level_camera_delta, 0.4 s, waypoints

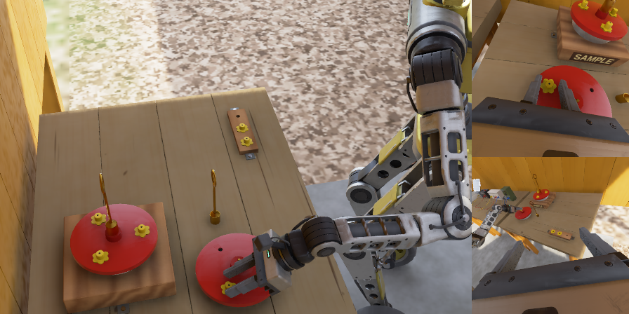R 211 665 1350, -60 47 -65, -72 4 69, 110. L -5 962 651, -79 61 -7, -8 0 100, 34. Base. Camera 1022, 0 69 72, 100 0 0

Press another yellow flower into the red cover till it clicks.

R501500501 L510470530501500499500 B500500500
